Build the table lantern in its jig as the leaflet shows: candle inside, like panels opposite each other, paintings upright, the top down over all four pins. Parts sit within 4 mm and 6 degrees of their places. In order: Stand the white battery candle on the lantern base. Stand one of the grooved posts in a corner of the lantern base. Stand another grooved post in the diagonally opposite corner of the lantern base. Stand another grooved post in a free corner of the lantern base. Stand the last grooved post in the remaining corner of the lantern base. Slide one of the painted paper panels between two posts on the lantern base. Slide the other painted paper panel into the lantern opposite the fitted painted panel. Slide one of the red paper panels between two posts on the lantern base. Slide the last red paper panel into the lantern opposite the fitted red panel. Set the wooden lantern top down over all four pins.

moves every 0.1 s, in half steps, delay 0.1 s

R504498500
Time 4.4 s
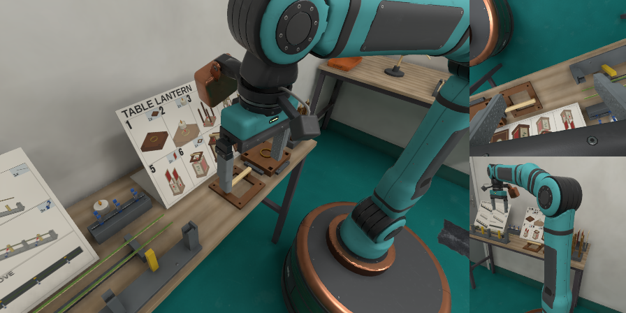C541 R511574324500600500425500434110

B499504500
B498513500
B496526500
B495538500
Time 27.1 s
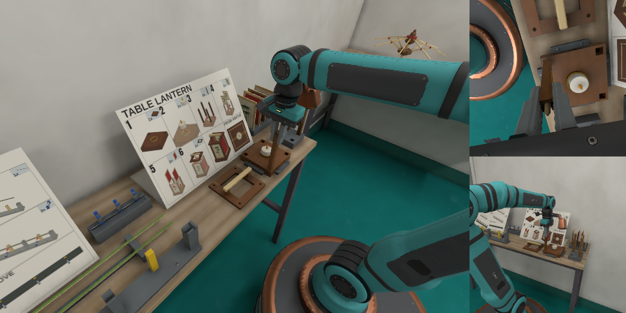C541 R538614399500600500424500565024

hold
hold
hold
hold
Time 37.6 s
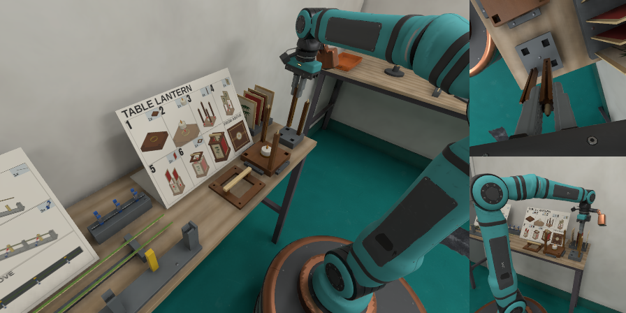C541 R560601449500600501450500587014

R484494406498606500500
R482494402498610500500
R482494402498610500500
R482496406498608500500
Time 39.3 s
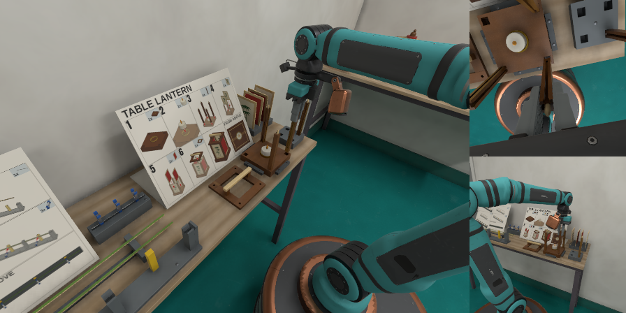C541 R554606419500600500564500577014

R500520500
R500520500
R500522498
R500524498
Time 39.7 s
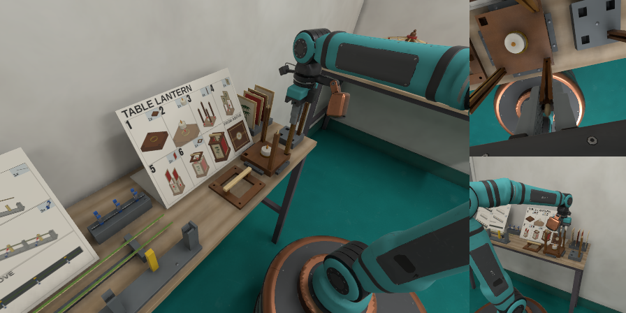C541 R554610419501600500564500577014

R502526498
R502526498
R502518498
hold
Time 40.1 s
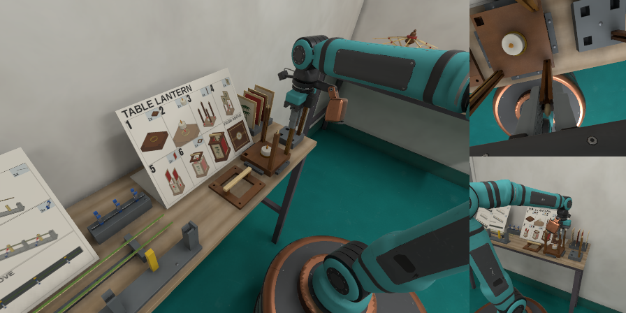C541 R554614419500600500564500577014

hold
hold
R500502500500502500512
hold
hold
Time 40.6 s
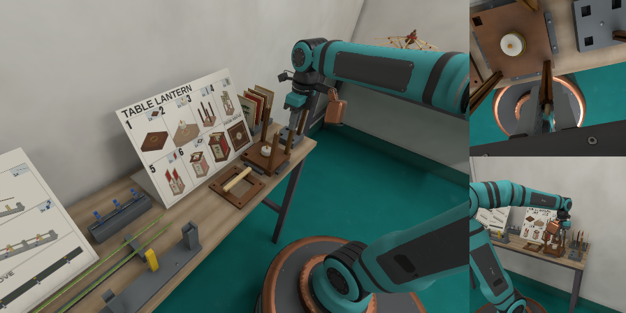C541 R554614419500600500565500576026

R502498498
hold
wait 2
R500476498
R502450500
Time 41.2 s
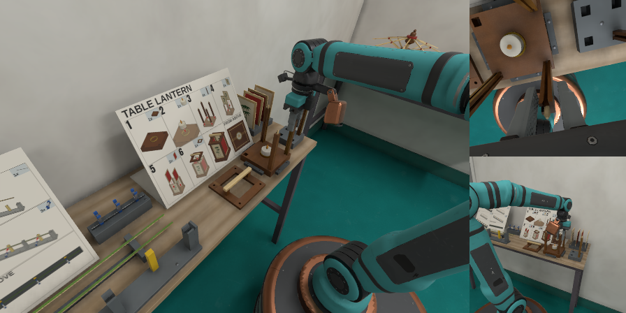C541 R554614419500600500565500576026

R504422504
R510404512
R523406537
R540414565500500500506
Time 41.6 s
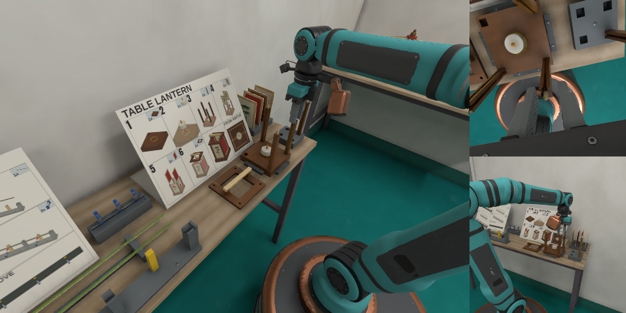C541 R555603420500600500565500576026

R556428593
R565444610
R567468616502500500500
R565496610
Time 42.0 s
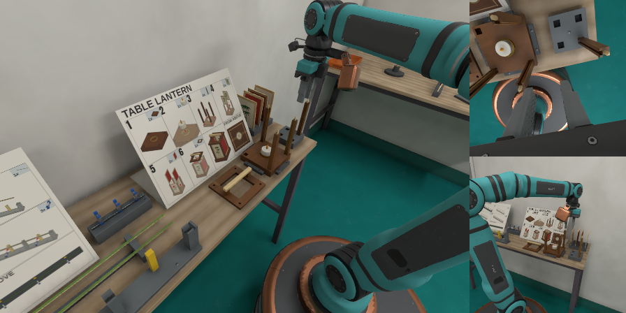C541 R563592434500600499565501576032

R554542589
R540580563
R523602537
R512602516
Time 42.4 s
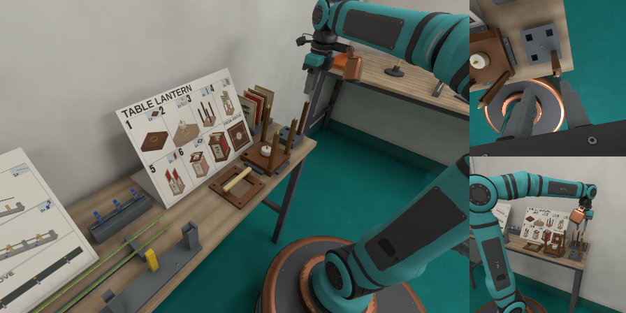C541 R571600449500600500564500576032

R504586504
R502568500
R502542498
R502522498500500500500
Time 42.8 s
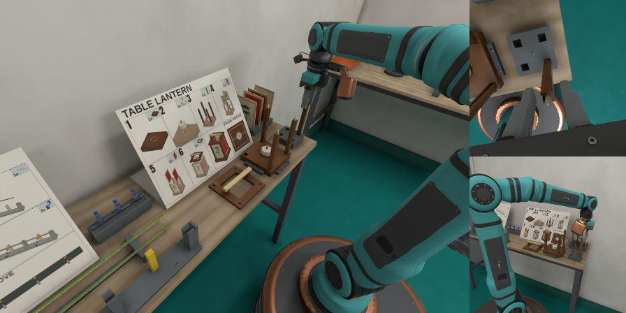C541 R572612449500600500565500576032

R500506498
hold
hold
hold
hold
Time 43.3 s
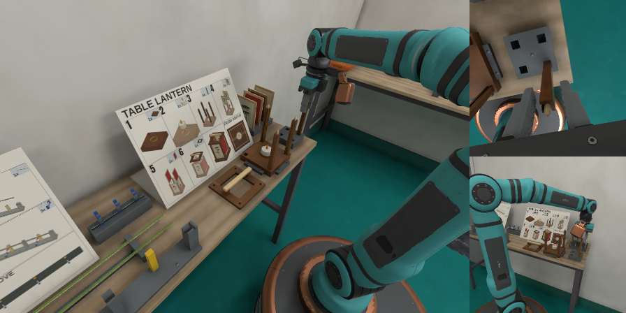C541 R572614449500600500565500576032

R500498498500500500468
hold
hold
hold
hold
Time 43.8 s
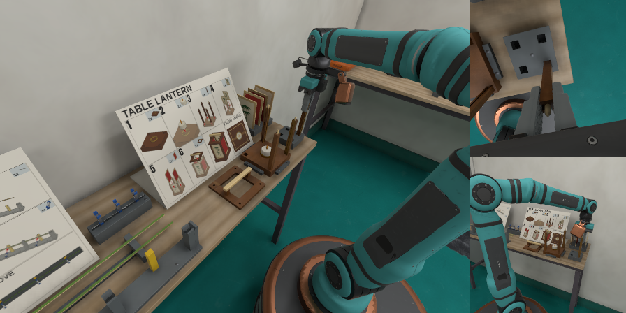C541 R572614449500600500565500576014

hold
R502478498
R500458496
R496436492
R488428488500498500500
R482436482500490500500
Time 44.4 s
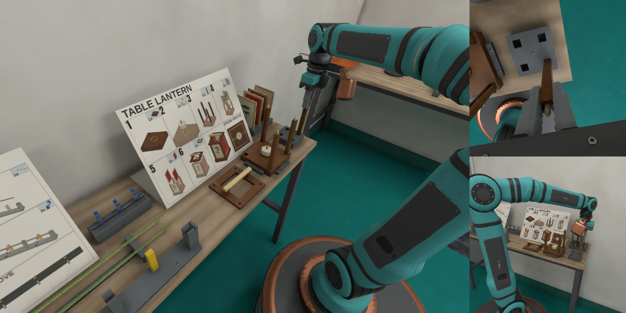C541 R571608449500600500565500576014

R477450477500480500500
R463462463500460500500
R445466449500442500500
R426464430500426500500
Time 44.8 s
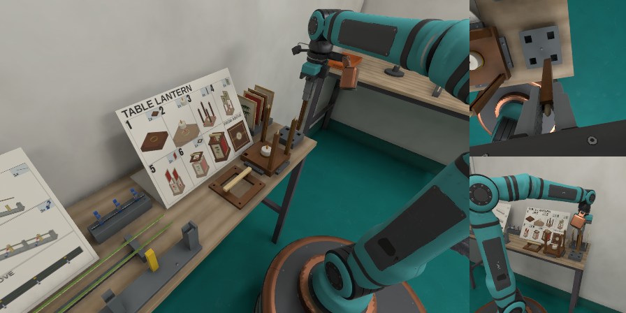C541 R566599444501600500550500587014

R410462418500414502500
R402460408500406502500
R398462407500404502500
R404468414500404502500
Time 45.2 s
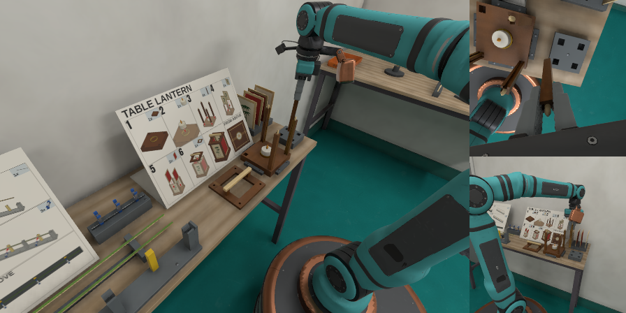C541 R551594431501600501504499600014

R412476426500408502500
R423486442500420502500
R431496454500434500500
R425510460500444500500
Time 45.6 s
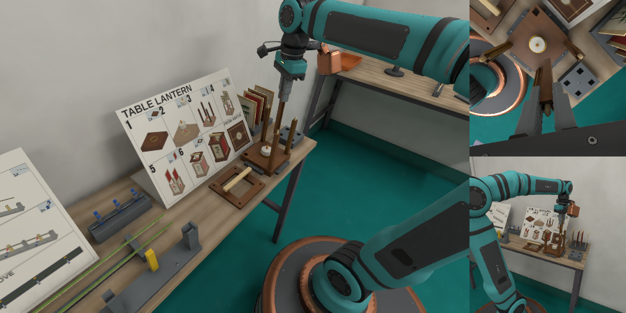C541 R538591421500600501459499591014

R413524464498446500500
R407536472498444502500
R412546480498446502500
R432548488500456502500
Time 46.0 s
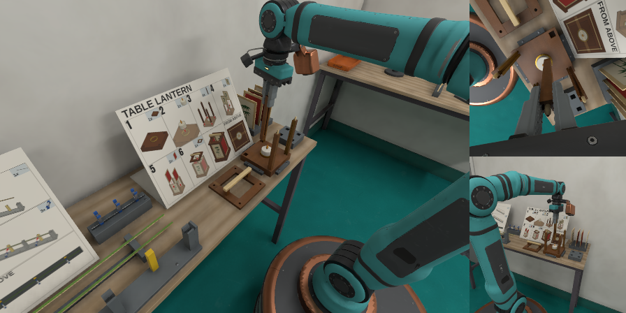C541 R524596416501600500433500575014

R452546493500470502500
R470546497500482502500
R482544498
R490532498
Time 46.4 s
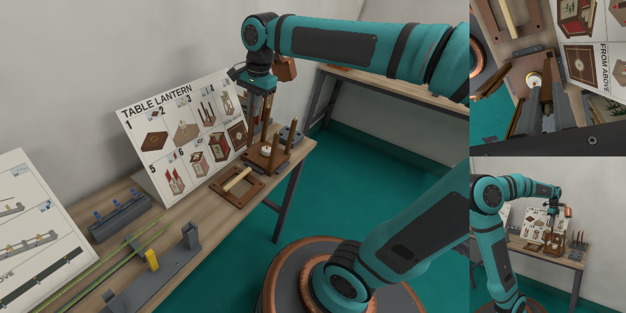C541 R518602416500600500424500565014

R496518498
hold
hold
hold
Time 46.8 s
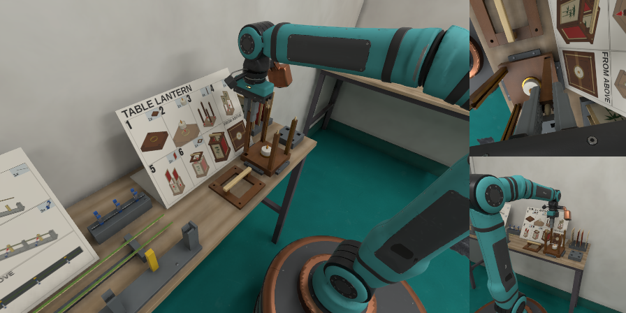C541 R517606415500600500424500564014

R502506498
R502516498
R502520498
R502520500
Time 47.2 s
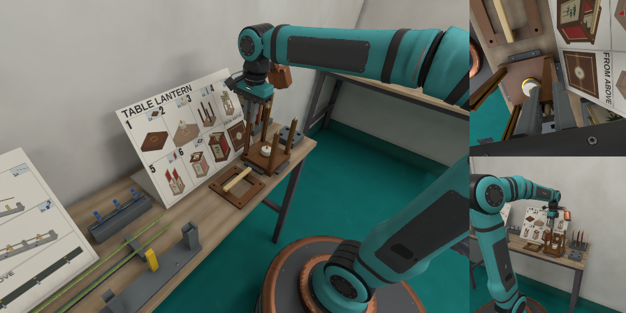C541 R517608415500600500424500564014

R502522500
R502526500
R502528498
R502526498
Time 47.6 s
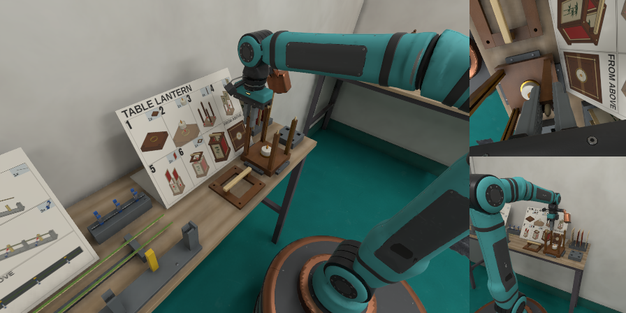C541 R517612415500600500424500565014

hold
hold
R500502498
hold
hold
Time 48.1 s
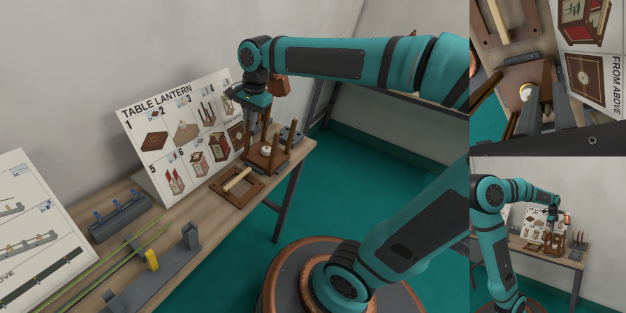C541 R517614415500600500424500565014

R502502500500500500512
hold
hold
hold
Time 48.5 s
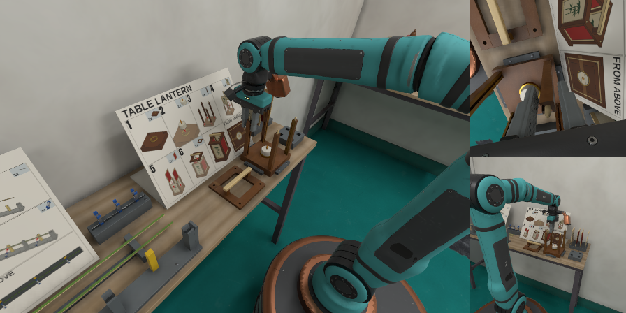C541 R517615416500600500424500565026

hold
R500498498
hold
hold
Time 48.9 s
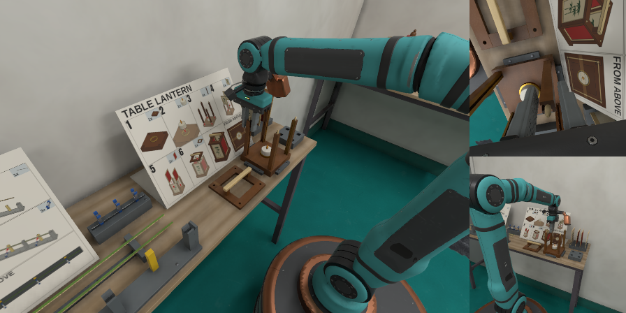C541 R517615415500600500424500565026

R502474498
R502450500
R502424504
R502414510500502500500
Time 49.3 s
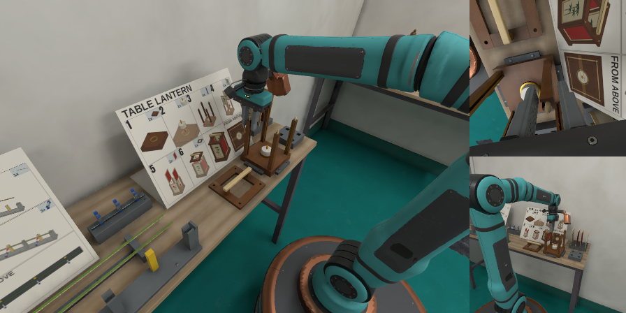C541 R517610416500600500424500565026

R502426518500510500500
R503448526500522500493
R505472540500546500500
R507488556500570500500
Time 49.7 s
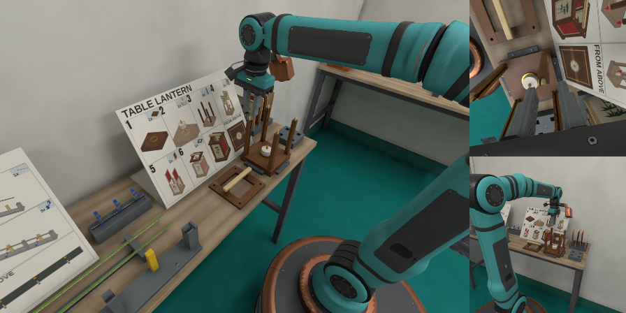C541 R517600419500600500428500570019

R506498578500590500500
R508504594500604500500
R509508606500612500500
R509508610500616500500
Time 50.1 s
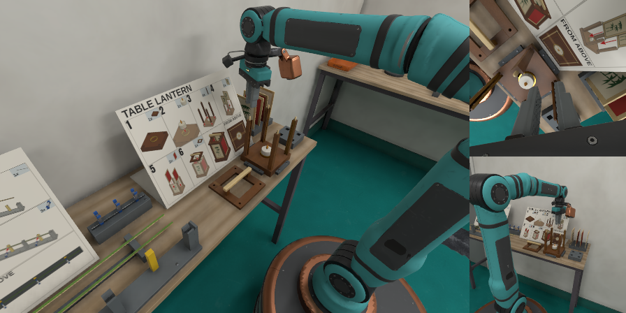C541 R518600433500600500477500597019

R511510610500616500500
R509510608500612500500
R510512590500604500500
R506512572500590500500
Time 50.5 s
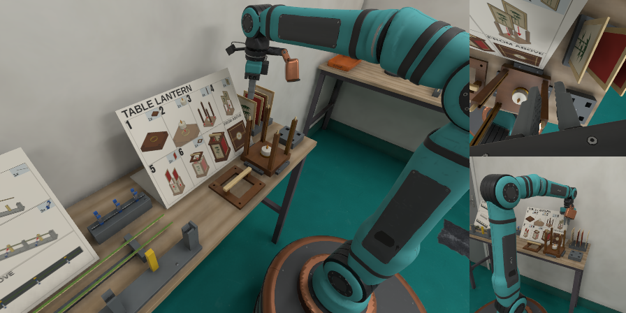C541 R519602450500600500537500593019

R507518552500566500500
R505526540500542500500
R503548528
R502564518
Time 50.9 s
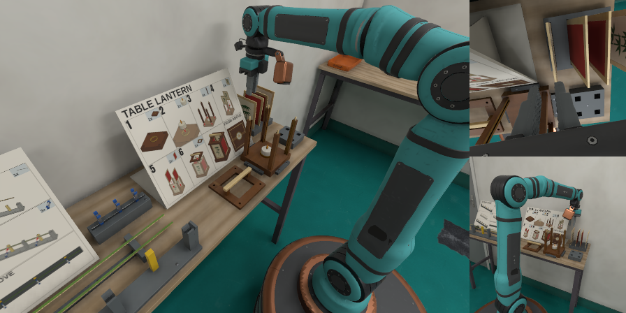C541 R520605457500600500562501578019

R502568508
R502558502
R502538500
R500520498
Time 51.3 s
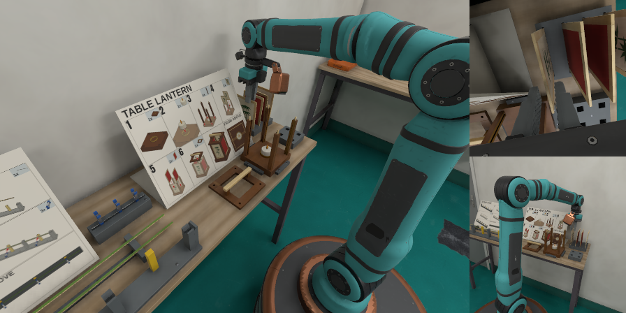C541 R520615459500600499564501577019

hold
hold
hold
hold
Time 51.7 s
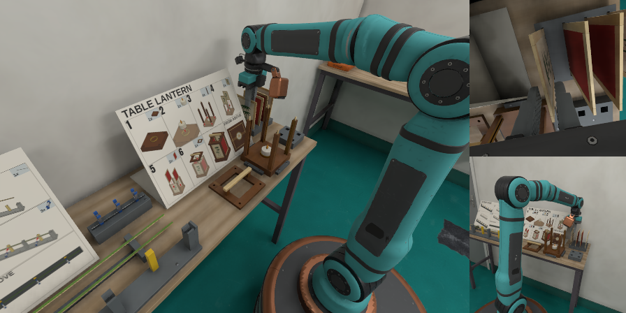C541 R520617459500600500564501577019

R500498500500502500481
hold
hold
hold
R500498496500500500500
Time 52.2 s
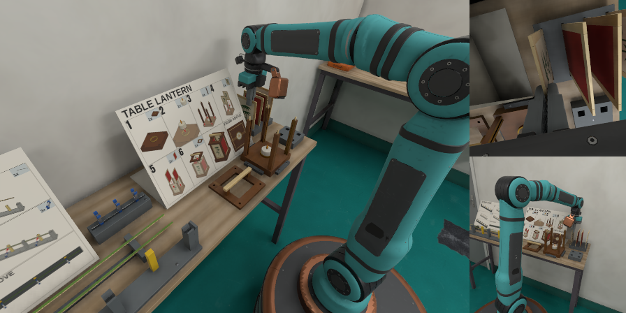C541 R520617460500600500565500576003

hold
hold
hold
R500478496
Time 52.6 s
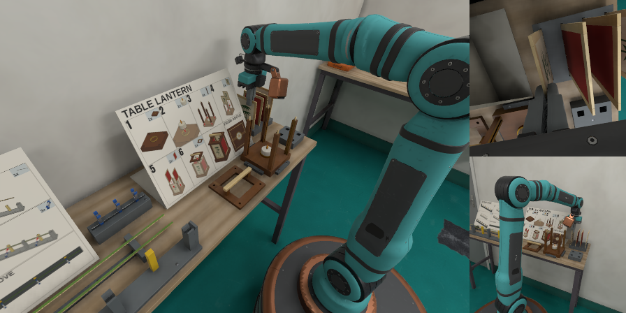C541 R520617459501600501565499576002

R500456496
R500428496
R500408496
R498386496498498502500
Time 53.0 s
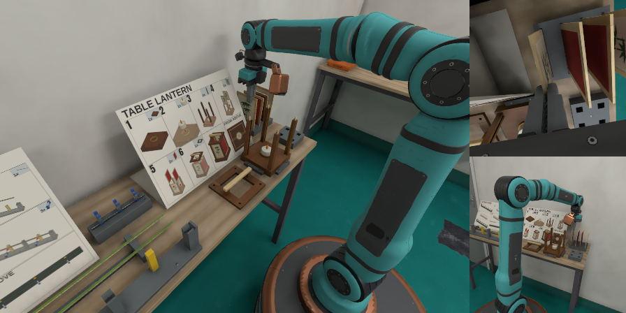C541 R520610459500600500565499576002

R500370498
R504358492
R508358486
R515376476500498502500
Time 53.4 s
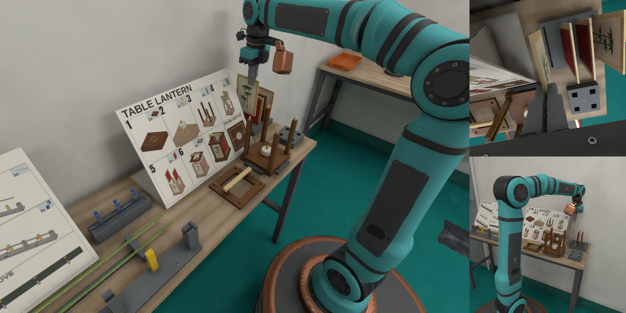C541 R520591459500600499564500577002

R519400468500492502500
R523426463500476500500
R527442457500454500500
R535452441500430500500
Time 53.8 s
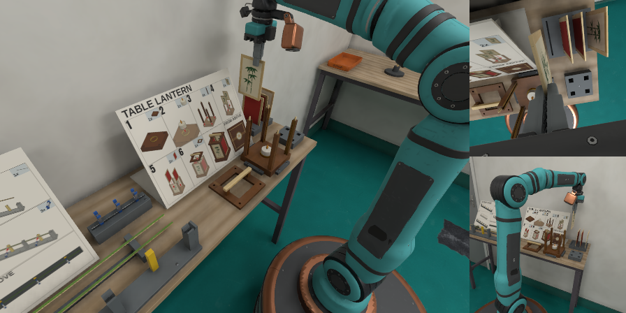C541 R523575454499600499558501581002

R548454421500410500500
R558456401502398500500
R567460388502392498500
R571462382502388498500
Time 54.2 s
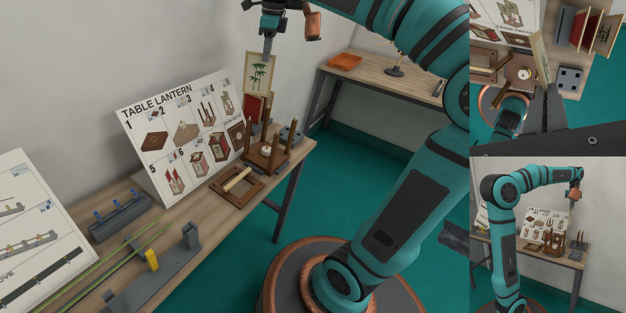C541 R530568442499600499514501599002

R571464382502388498500
R565470394500388500500
R554478409500394500500
R542488433500410500500
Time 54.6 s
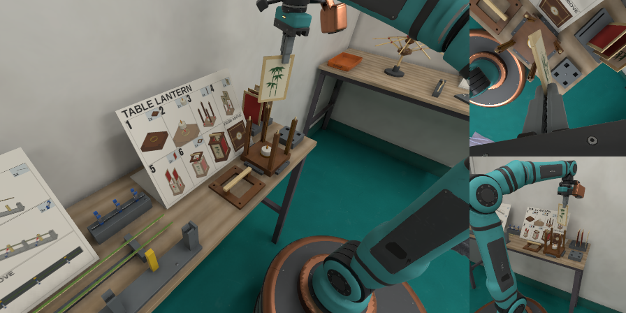C541 R542563423500600500448500585002

R531496449500430500500
R529512455500456500500
R529528453
R525538461
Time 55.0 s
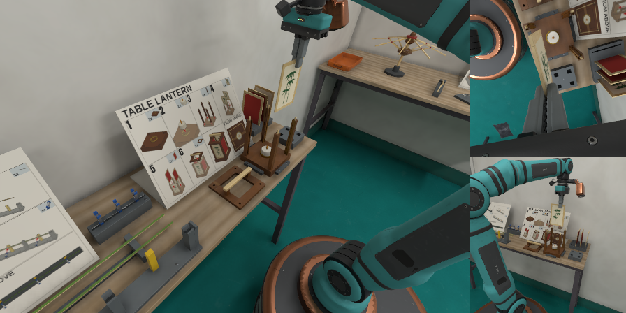C541 R546564416500600500425500566002

R517542472
R508532486
hold
hold
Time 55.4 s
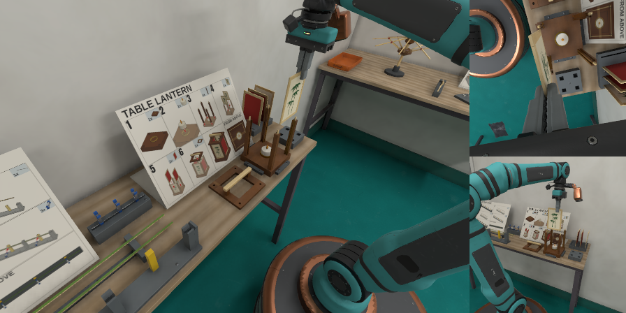C541 R549570412500600500424500565002

hold
hold
hold
R500504498
R500510498
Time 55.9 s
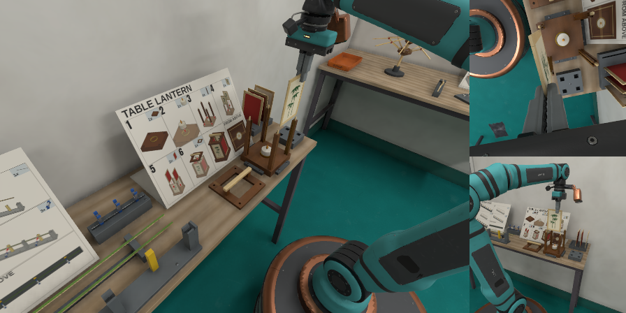C541 R549571412500600500424500565002

R502516498
R502518498
R502520498
R502522498
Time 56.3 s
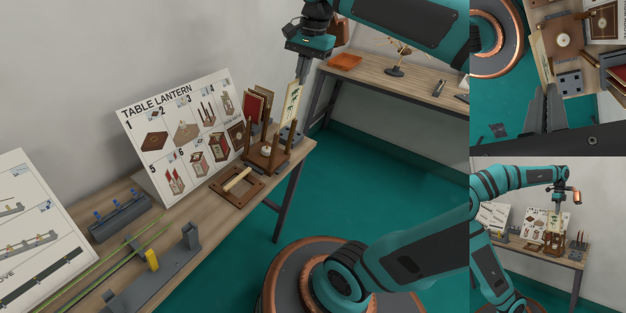C541 R549573412500600500424500565002

R500524498
R500528498
R500538498
R502550498502498500500
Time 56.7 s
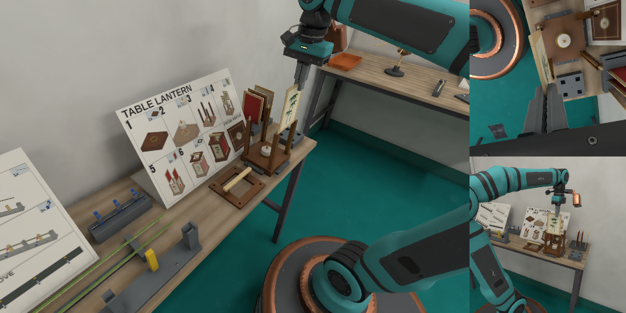C541 R549579412500600500424500565002

R502566498
R502580498
R502590498
R502594498
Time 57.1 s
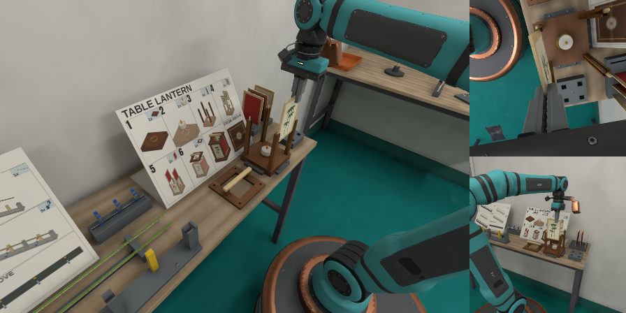C541 R549590412500600501423500564002

R502594498
R502588498
R500578498
R500566498
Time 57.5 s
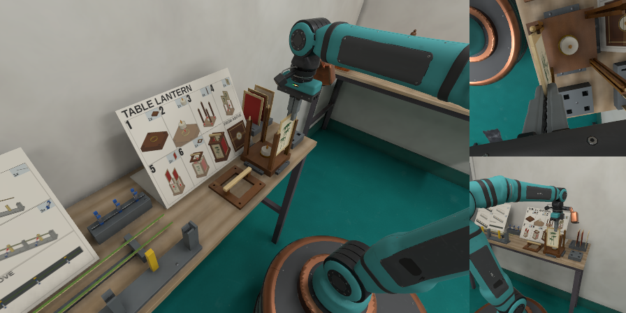C541 R549604412500600501423500564002

R500552498
R502540498
R502524498
hold
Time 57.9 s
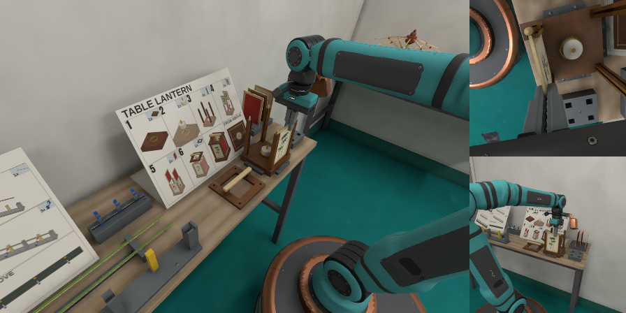C541 R549612412500600501423500564002

hold
hold
R500502498500500500513
hold
hold
